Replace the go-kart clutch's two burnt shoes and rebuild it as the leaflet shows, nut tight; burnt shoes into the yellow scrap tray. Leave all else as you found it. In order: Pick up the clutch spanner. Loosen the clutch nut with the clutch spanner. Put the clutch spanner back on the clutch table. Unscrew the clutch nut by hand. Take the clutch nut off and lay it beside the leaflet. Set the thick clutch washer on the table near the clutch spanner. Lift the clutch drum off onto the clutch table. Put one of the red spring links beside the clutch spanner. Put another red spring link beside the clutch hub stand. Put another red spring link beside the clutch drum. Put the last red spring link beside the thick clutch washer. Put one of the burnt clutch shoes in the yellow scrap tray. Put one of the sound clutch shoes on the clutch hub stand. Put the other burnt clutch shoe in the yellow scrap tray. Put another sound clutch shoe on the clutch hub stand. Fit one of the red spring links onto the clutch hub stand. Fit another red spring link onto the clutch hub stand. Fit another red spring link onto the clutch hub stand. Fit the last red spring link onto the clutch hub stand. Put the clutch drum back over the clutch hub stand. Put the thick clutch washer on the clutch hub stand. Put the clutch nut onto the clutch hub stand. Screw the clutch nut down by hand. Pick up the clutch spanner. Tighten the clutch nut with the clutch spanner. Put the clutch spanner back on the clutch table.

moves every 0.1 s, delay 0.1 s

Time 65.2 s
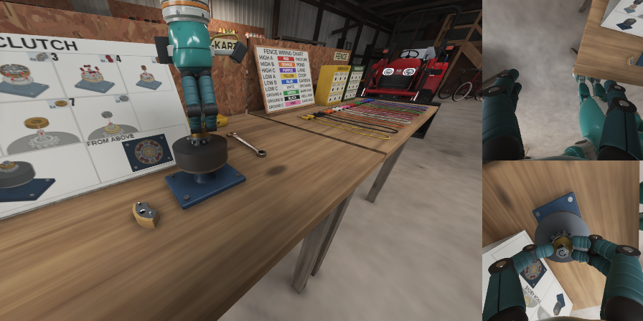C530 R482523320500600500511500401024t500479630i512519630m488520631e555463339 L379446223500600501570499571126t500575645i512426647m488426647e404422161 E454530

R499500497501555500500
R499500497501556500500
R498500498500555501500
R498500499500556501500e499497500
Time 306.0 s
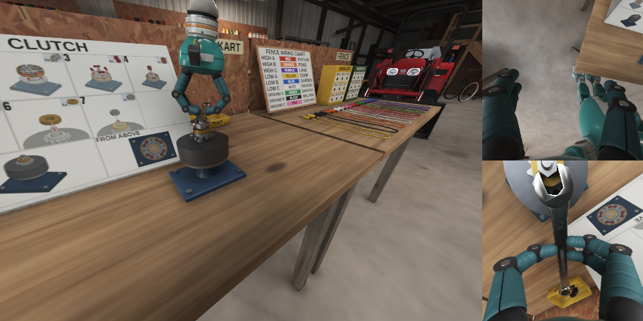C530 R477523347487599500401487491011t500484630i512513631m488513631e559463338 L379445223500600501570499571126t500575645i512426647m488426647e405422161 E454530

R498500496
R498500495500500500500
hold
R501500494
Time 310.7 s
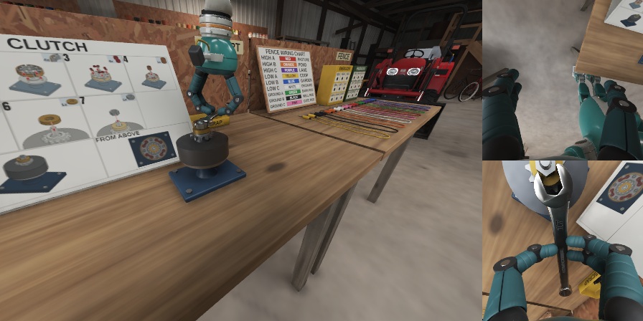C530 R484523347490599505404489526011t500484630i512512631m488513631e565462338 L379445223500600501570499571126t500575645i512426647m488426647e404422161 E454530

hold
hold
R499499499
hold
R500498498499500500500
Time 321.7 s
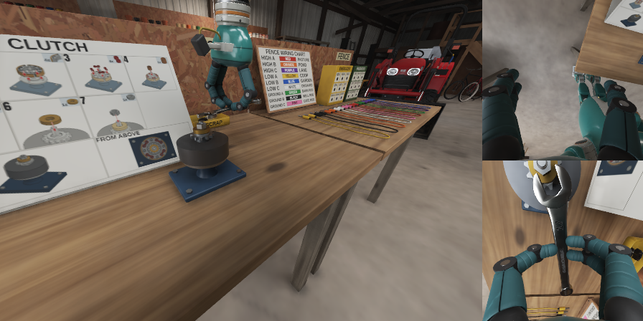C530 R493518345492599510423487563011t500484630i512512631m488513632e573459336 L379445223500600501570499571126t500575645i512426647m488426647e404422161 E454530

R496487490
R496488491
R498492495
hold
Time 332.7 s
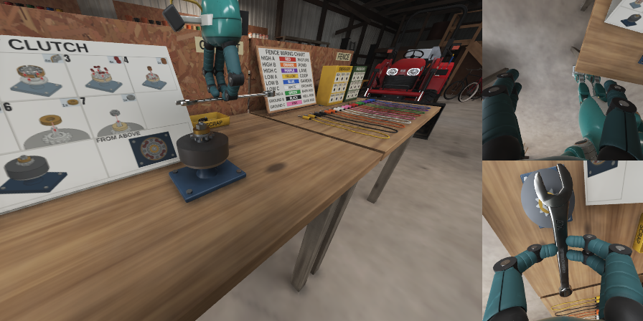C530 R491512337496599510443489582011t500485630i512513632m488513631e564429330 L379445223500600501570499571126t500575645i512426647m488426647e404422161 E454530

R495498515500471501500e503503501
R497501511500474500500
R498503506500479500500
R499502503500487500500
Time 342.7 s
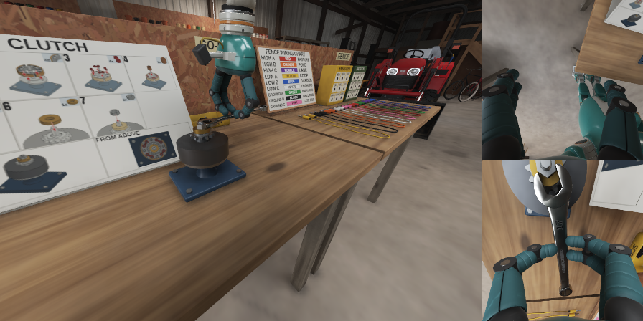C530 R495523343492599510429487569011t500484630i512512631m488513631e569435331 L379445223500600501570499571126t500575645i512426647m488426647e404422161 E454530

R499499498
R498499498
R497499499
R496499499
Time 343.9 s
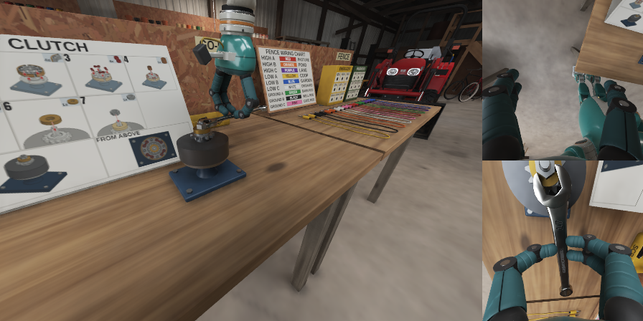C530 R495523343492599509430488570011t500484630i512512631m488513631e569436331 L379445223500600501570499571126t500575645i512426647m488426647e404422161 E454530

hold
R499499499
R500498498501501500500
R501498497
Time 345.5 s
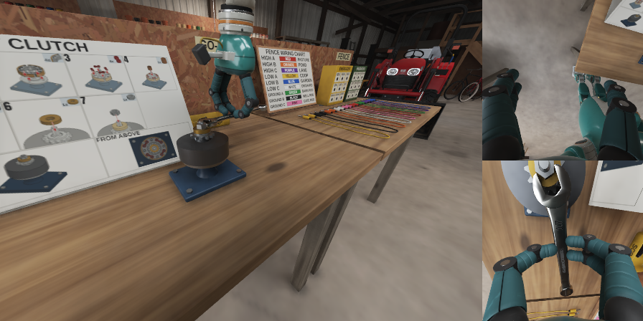C530 R495523343492599510430487570011t500484630i512512631m488513631e568436331 L379445223500600501570499571126t500575645i512426647m488426647e404422161 E454530

hold
R501499503
R503497505
R503491503
R500486499
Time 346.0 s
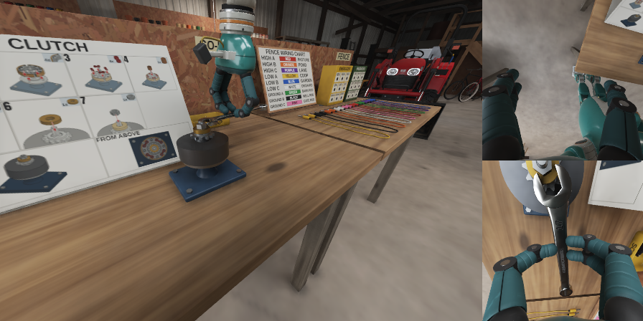C530 R496522344492599510430487570011t500484630i512512631m488513631e570436331 L379445223500600501570499571126t500575645i512426647m488426647e404422161 E454530

R498484495
R496485492
R495486491
R495488492
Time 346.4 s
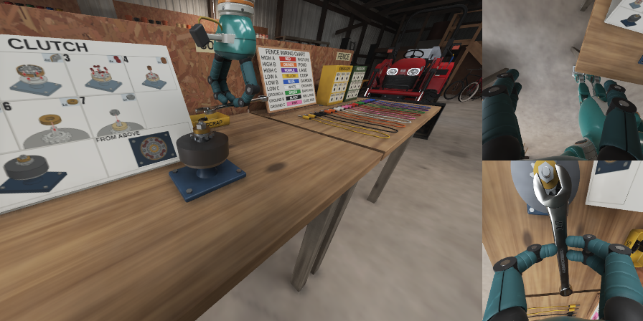C530 R495515342492599510430487570011t500484630i512512631m488513631e570434330 L379445223500600501570499571126t500575645i512426647m488426647e404422161 E454530

R497493495
hold
hold
Rt500513492m500489493
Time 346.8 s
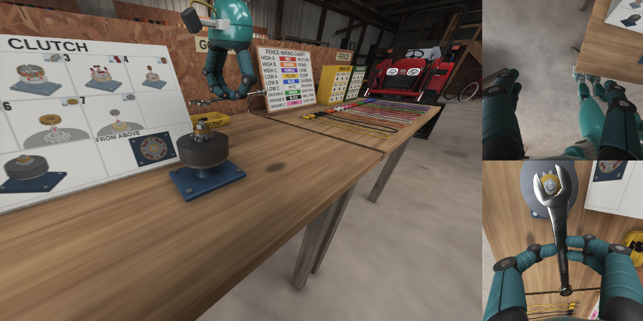C530 R493513340492599510430487570011t500484630i512512631m488513631e569433330 L379445223500600501570499571126t500575645i512426647m488426647e404422161 E454530

R501500500
R503502500499503500500
R506504499499507500500
R509507498499511500500
R511509497499514500500
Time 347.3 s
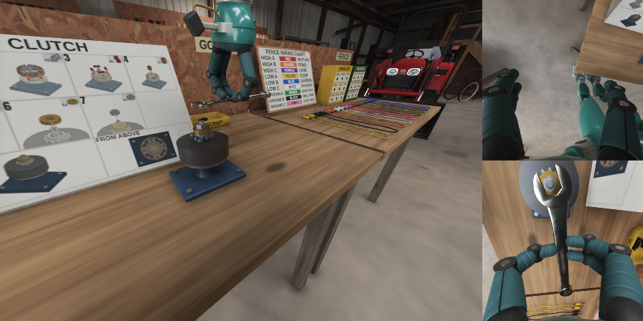C530 R496515339493599510437488577011t500484630i512512631m488513631e571434330 L379445223500600501570499571126t500575645i512426647m488426647e404422161 E454530

R512510497499515499500e504499499
R511510497500514499500
R509509498500511500500
R506508500499507500500
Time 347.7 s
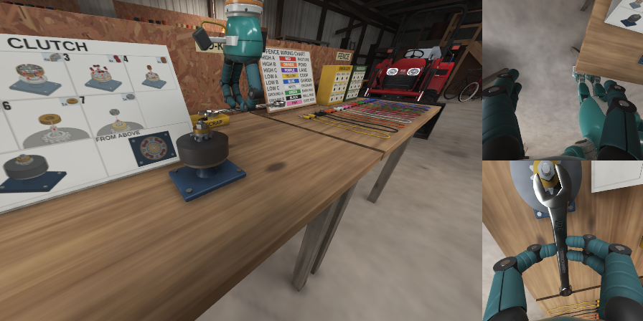C530 R501519338496599510454489588011t500484630i512512631m488513631e573434330 L379445223500600501570499571126t500575645i512426647m488426647e404422161 E454530

R503509500
R501510499500501500500
R500506499
hold
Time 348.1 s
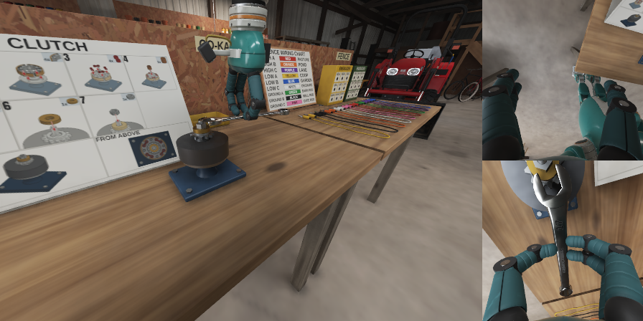C530 R501523338496599510457490590011t500484630i512512631m488513631e573435330 L379445223500600501570499571126t500575645i512426647m488426647e404422161 E454530

hold
hold
hold
R498500499501500499500
R496500497
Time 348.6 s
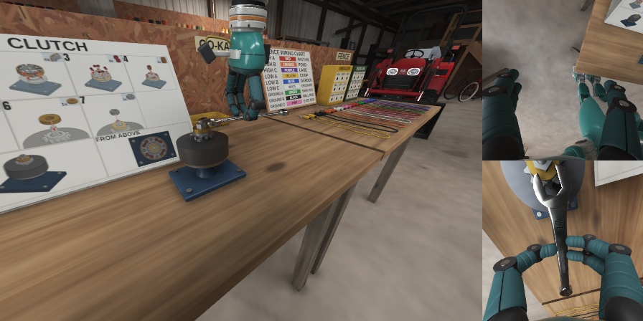C530 R501523338497599510457489590011t500484630i512512631m488513631e572435330 L379445223500600501570499571126t500575645i512426647m488426647e404422161 E454530

R496500496
R496499496
R495499495
R500500500
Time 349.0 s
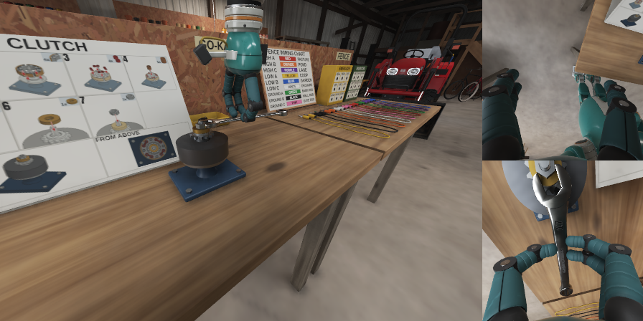C530 R500523337497599511457489590011t500484630i512512631m488513631e570435331 L379445223500600501570500571126t500575645i512426647m488426647e404422161 E454530

hold
R499499500
hold
hold
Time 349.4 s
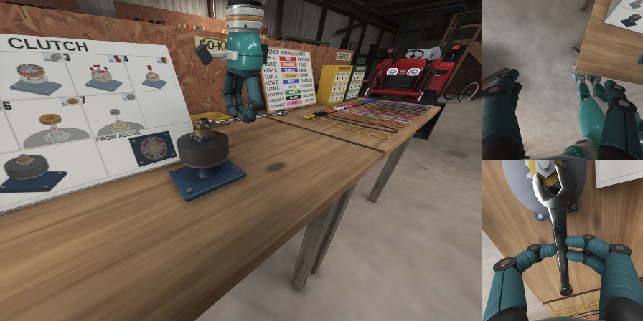C530 R500523337497599510456489589011t500484630i512512631m488513631e571435331 L379445223500600501570499571126t500575645i512426647m488426647e404422161 E454530

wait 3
R499499499
R499499498
R498499498
R497499499
R496499500
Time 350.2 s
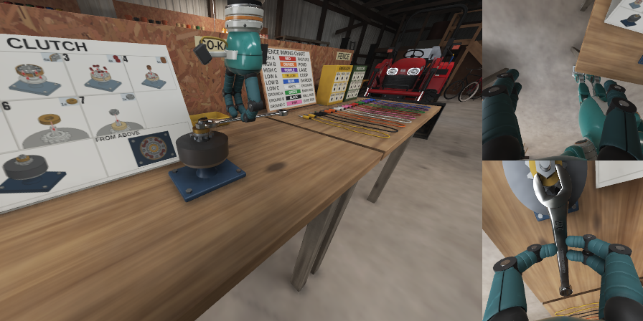C530 R500523337497599511457489589011t500484630i512512631m488513631e570435331 L379445223500600501570500571126t500575645i512426647m488426647e404422161 E454530

hold
R496499498
R495499497m500489494
R499499500500500500500
hold
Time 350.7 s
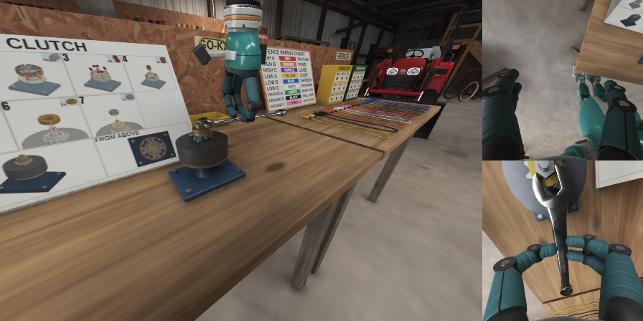C530 R500523337497599510456489589011t500484630i512512631m488513631e570435331 L379445223500600501570500571126t500575645i512426647m488426647e404422161 E454530

hold
hold
hold
R499500499
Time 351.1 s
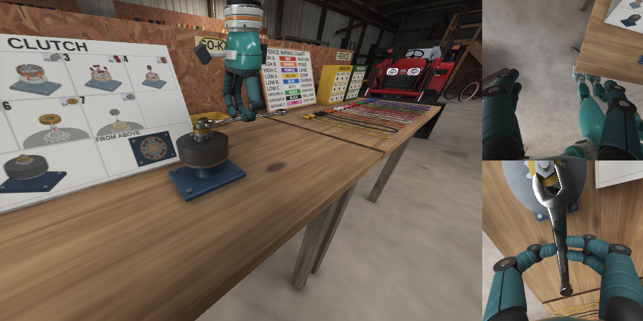C530 R500523337497599511456489589011t500484630i512512631m488513631e570435331 L379445223500600501570500571126t500575645i512426647m488426647e404422161 E454530

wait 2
R500499497
R500499497500501500500
R498500497
R497500499
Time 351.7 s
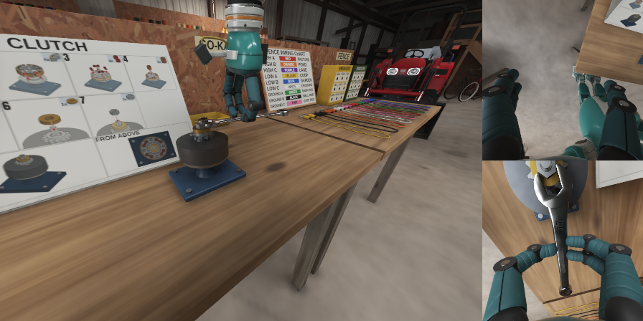C530 R500523337497599511457489590011t500484630i512512631m488513631e570435331 L379445223500600501570500571126t500575645i512426647m488426647e404422161 E454530

R496499500
R495499500
R495499499
R495499497
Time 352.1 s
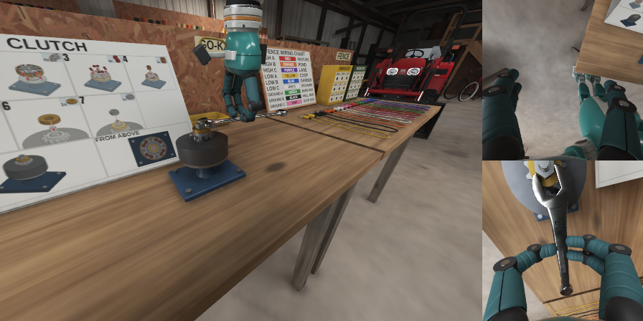C530 R500523337498599511457489589011t500484630i512512631m488513631e570435331 L379445223500600501570500571126t500575645i512426647m488426647e404422161 E454530

R495499495
R499499500
R499499500
hold
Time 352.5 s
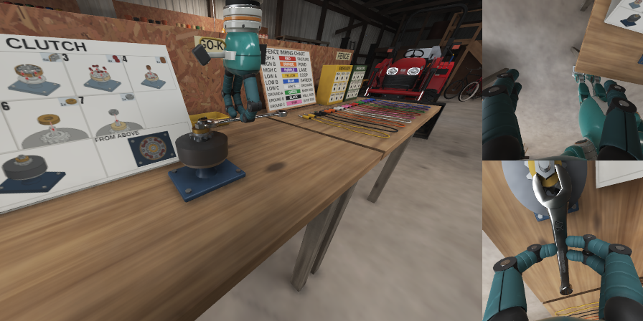C530 R500523337497599511457489589011t500484630i512512631m488513631e570435331 L379445223500600501570500571126t500575645i512426647m488426647e404422161 E454530

hold
hold
hold
R502498502
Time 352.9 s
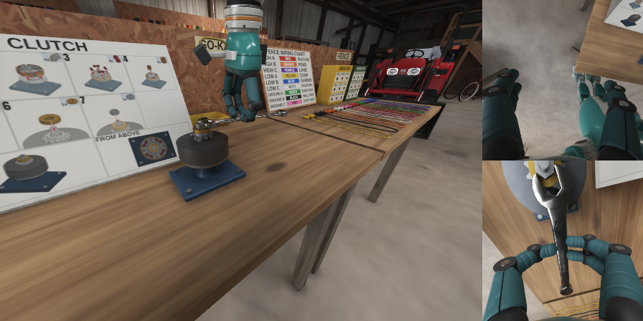C530 R500523337497599511457489589011t500484630i512512631m488513631e570435331 L379445223500600501570500571126t500575645i512426647m488426647e404422161 E454530

R505496505500500501500
R504491503
R500486499
R496484496
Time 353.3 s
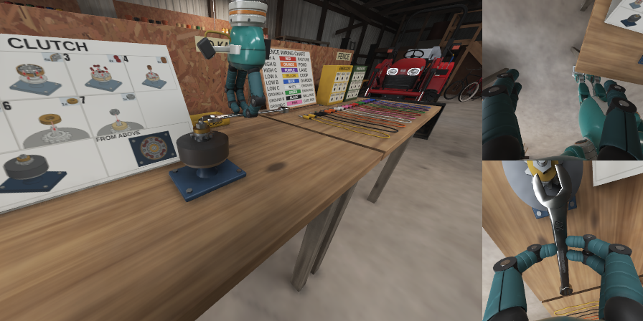C530 R501519338496599511457489589011t500484630i512512631m488513631e573435330 L379445223500600501570499571126t500575645i512426647m488426647e404422161 E454530

R494485494
R493486493
R493488494
R495493496
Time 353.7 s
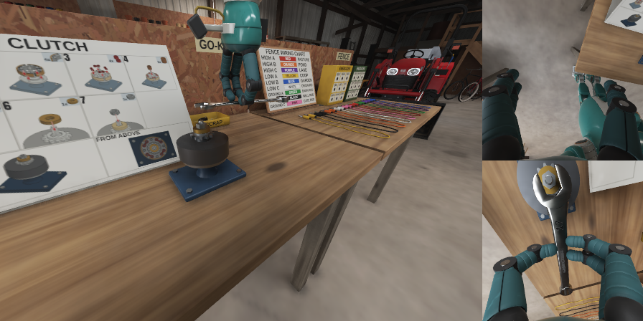C530 R498513335496599511457489589011t500484630i512512631m488513631e572433330 L379445223500600501570499571126t500575645i512426647m488426647e404422161 E454530

hold
R500499500
hold
R501500500500501500500
R502502499500504500500
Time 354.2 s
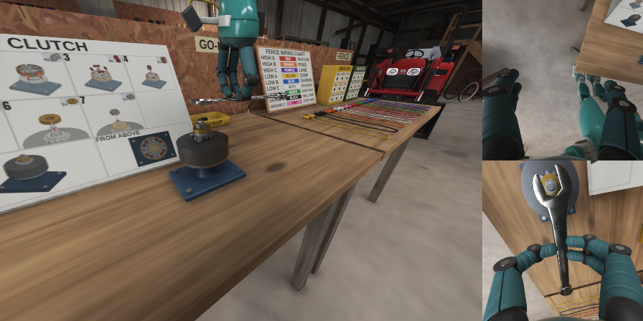C530 R498513335496599511457489590011t500484630i512512631m488513631e572432329 L379445223500600501570499571126t500575645i512426647m488426647e404422161 E454530

R505504497500507500500
R508507495499511499500
R509509494499514499500
R510510493500515499500t500514491
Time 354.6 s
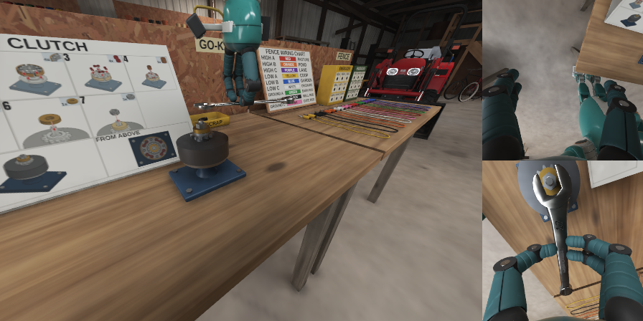C530 R501516333499599510472490595011t500484630i512512631m488513631e572433330 L379445223500600501570499571126t500575645i512426647m488426647e404422161 E454530

R510509493500514500500e502499499
R508508495499511500500
R505508497499507500500
R503509498500503499500
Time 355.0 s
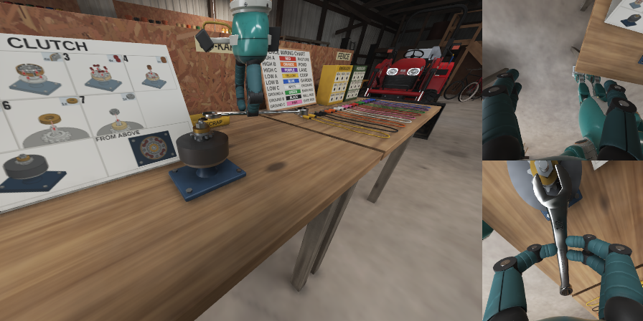C530 R504520331501600509488491599011t500484630i512512631m488513631e573433330 L379445223500600501570499571126t500575645i512426647m488426647e404422161 E454530

R501510499
R499506500500500500500
hold
hold
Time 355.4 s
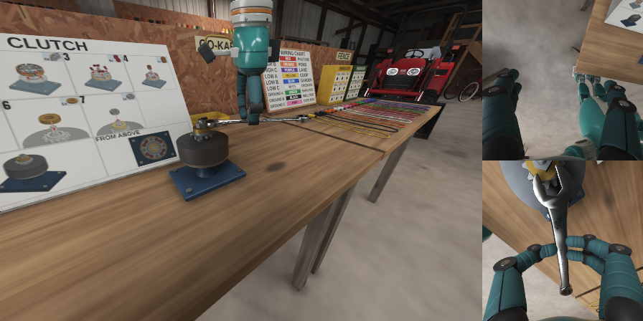C530 R505522331501600510489491599011t500484630i512512631m488513631e572434330 L379445223500600501570499571126t500575645i512426647m488426647e404422161 E454530

hold
R499500499
R497500499501500500500
R495500498
R495500498
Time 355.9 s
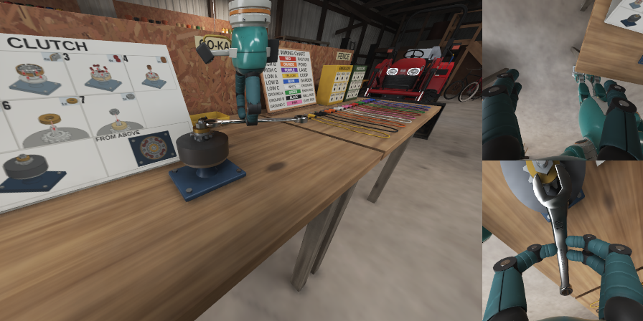C530 R504523330502599510489490599011t500484630i512512631m488513631e571434330 L379445223500600501570499571126t500575645i512426647m488426647e404422161 E454530

R494499498
R492499497
R500499500
hold
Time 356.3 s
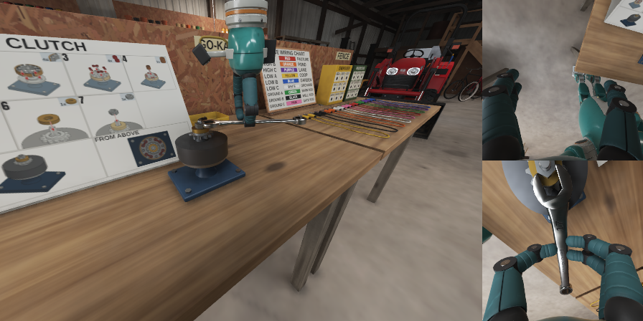C530 R503523330501599510489490599011t500484630i512513631m488513631e570434330 L379445223500600501570500571126t500575645i512426647m488426647e404422161 E454530

hold
hold
hold
hold
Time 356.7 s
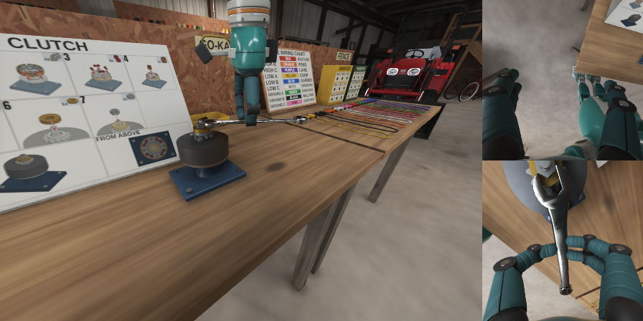C530 R503523330501599510489490599011t500484630i512513631m488513631e571434330 L379445223500600501570499571126t500575645i512426647m488426647e404422161 E454530

hold
R499500500
hold
R498500499
R497499500
R497499501
R496499501
hold
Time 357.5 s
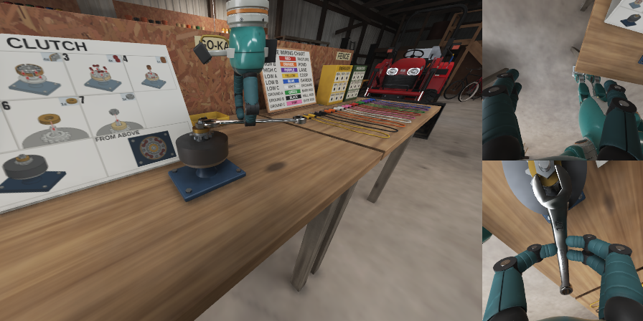C530 R503523330501599510489490599011t500484630i512512631m488513631e570434331 L379445223500600501570500571126t500575645i512426647m488426647e404422161 E454530

R495499500
R495499498
R499499500
hold
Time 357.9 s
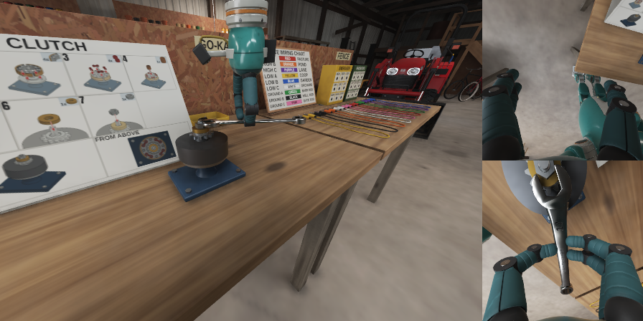C530 R503523330501599510488490599011t500484630i512512631m488513632e570434330 L379445223500600501570500571126t500575645i512426647m488426647e404422161 E454530

R499500500
hold
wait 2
R499499499
R499499498
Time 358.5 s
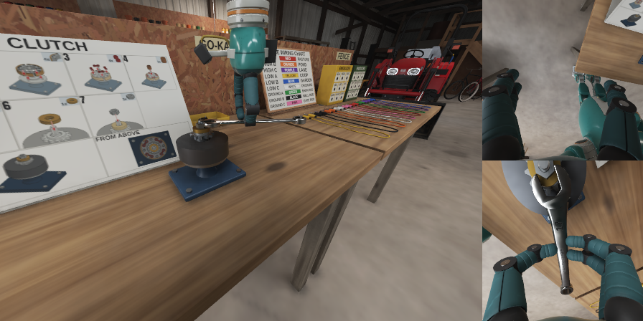C530 R503523330501599510488490599011t500484630i512512631m488513632e571434331 L379445223500600501570499571126t500575645i512426647m488426647e404422161 E454530

R499499497
R498499498
R497499499
R497499501
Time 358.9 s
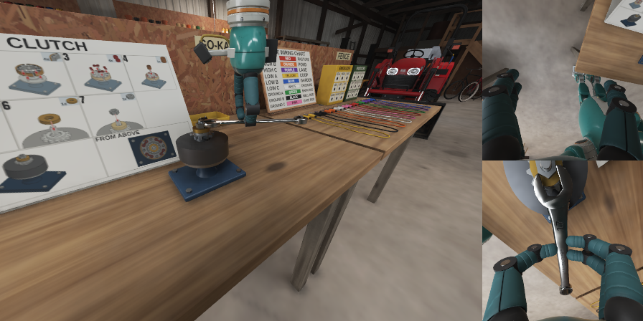C530 R503523330501599510489490599011t500484630i512513631m488513632e570434330 L379445223500600501570500571126t500575645i512426647m488426647e404422161 E454530

R496499502
R495499501
R495499499
R494499498
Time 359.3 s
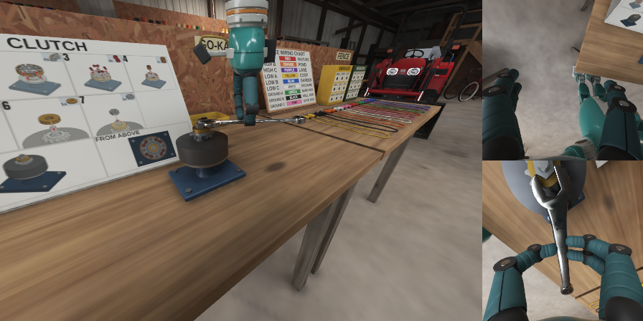C530 R503523330502599510489490599011t500484630i512513631m488513632e570434331 L379445223500600501570500571126t500575645i512426647m488426647e404422161 E454530

R499500500500500500500
hold
hold
hold
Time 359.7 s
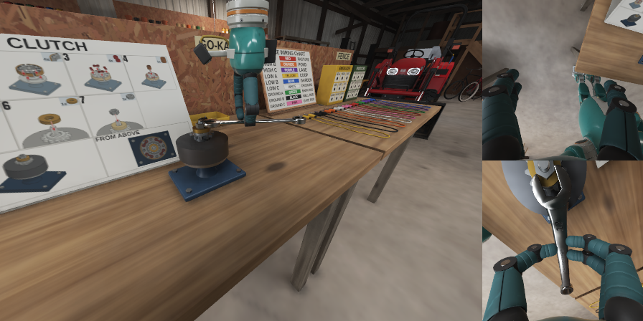C530 R503523330502599510488490599011t500484630i512513631m488513632e570434331 L379445223500600501570499571126t500575645i512426647m488426647e404422161 E454530

hold
hold
R503498501
R506496502
R505491502
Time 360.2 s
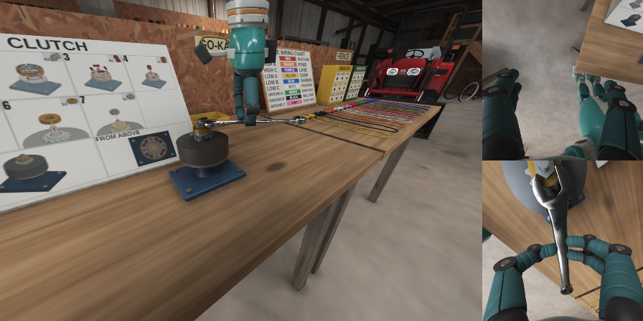C530 R504522331501599510488490599011t500484630i512513631m488513632e572434330 L379445223500600501570499571126t500575645i512426647m488426647e404422161 E454530

R500486500
R495484498
R492484497
R491486496
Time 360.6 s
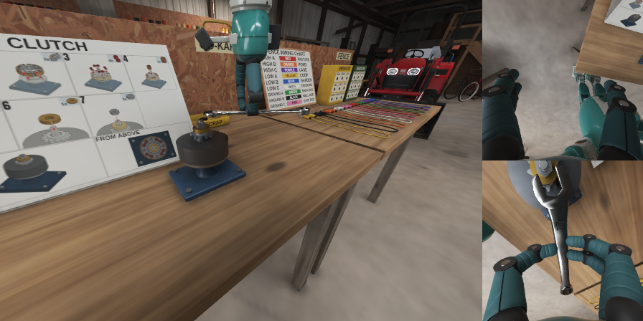C530 R503517330502599510489490599011t500484630i512513631m488513632e573433329 L379445223500600501570499571126t500575645i512426647m488426647e404422161 E454530

R491488496
R494493497
hold
hold
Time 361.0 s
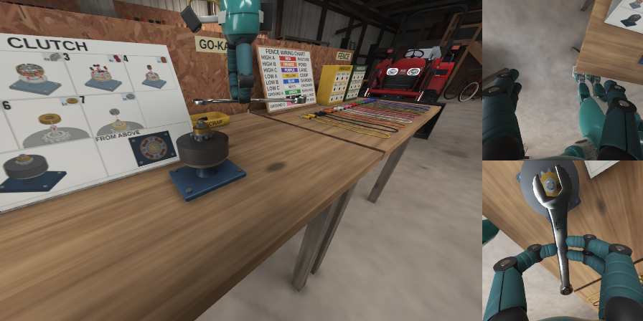C530 R500512329502599510488490599011t500484630i512513631m488513632e570431329 L379445223500600501570499571126t500575645i512426647m488426647e404422161 E454530

hold
R500495502499494500500t500513491i500490494m500489494
R498490504499487500500
R494490510498481500500t500512492i500491495m500490494
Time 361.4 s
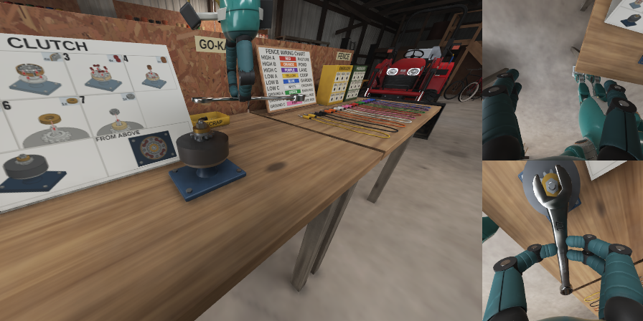C530 R500510330501600510479491597011t500484630i512513631m488513632e571431329 L379445223500600501570499571126t500575645i512426647m488426647e404422161 E454530

R491492515497475499500e496500501
R488497518497472498500e491500502
R486500520498471499500t500511492e487501503
R486504518498472499500
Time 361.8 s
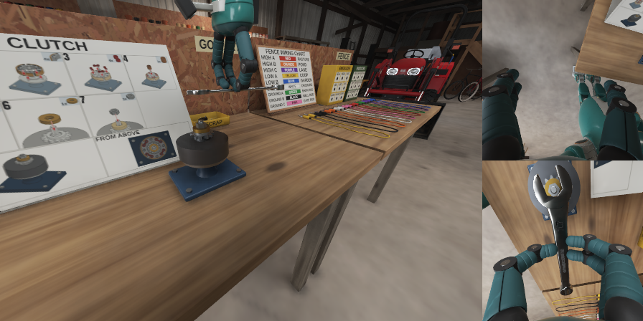C530 R495509337499600506442495581011t500484630i512513632m488513632e568432330 L379445223500600501570499571126t500575645i512426647m488426647e404422161 E454530

R489508514498474498500
R492508510499478499500
R496509505499485499500
R498505501500492499500
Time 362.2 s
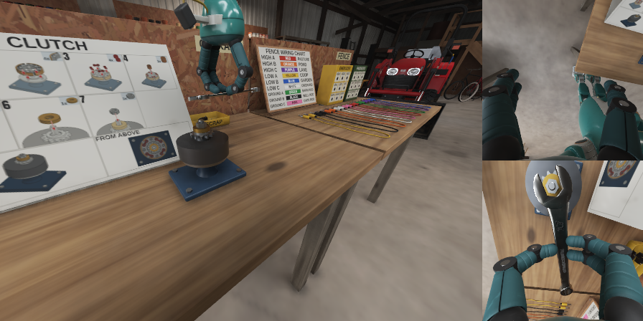C530 R491512342500600503419498559011t500484630i512513632m488513632e563434332 L379445223500600501570500571126t500575645i512426647m488426647e404422161 E454530

R499501500
hold
hold
R502504502502500502500t500513492i500490494m500489494
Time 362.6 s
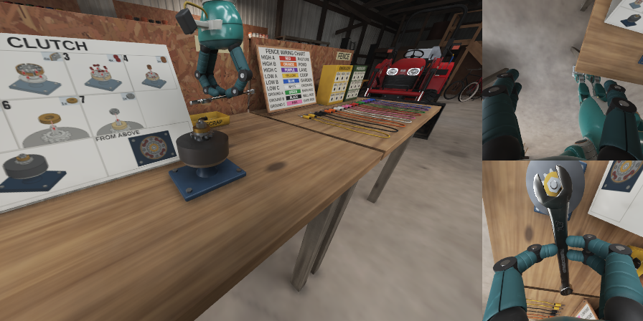C530 R491513342500600503418499557011t500484630i512513632m488513632e563434332 L379445223500600501570499571126t500575645i512426647m488426647e404422161 E454530

R503508505503500505500m500489493
R503511507505501507500t500513491i500489493m500488493
R503513507506501507500
R503512506504501505500
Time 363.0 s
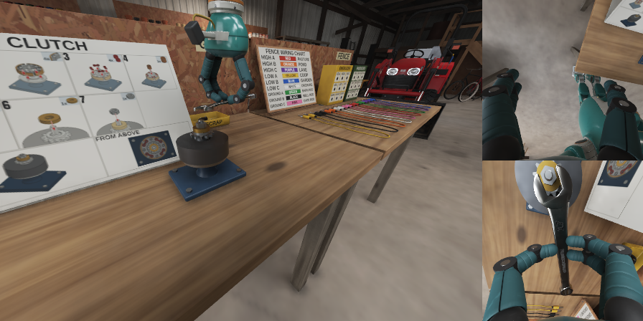C530 R492518345492599510419487557011t500484630i512513632m488513632e568436332 L379445223500600501570499571126t500575645i512426647m488426647e404422161 E454530

R502511504502500504500
R501510502
R501509500
R500505500501500500500
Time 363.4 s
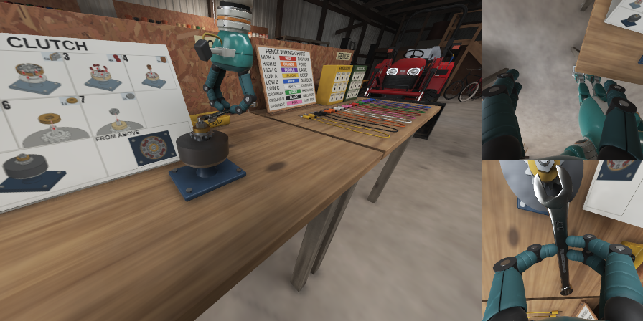C530 R493522346488599512419484557011t500484630i512513632m488513632e569438332 L379445223500600501570499571126t500575645i512426647m488426647e404422161 E454530

hold
hold
hold
R500500499499500499500
R499499497499500498500
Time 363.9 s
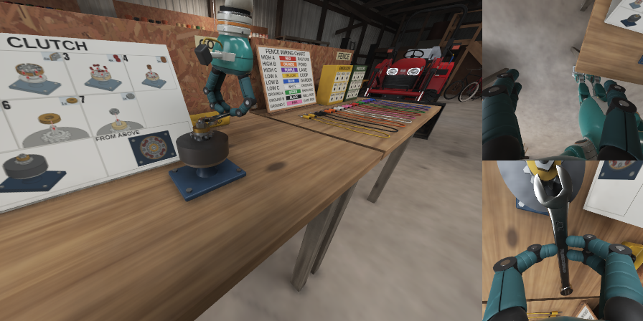C530 R492523346489599512419484557011t500484630i512513632m488513632e569438333 L379445223500600501570499571126t500575645i512426647m488426647e404422161 E454530

R498499496499500498500
R498499495
R499500494e497496499
R499500495
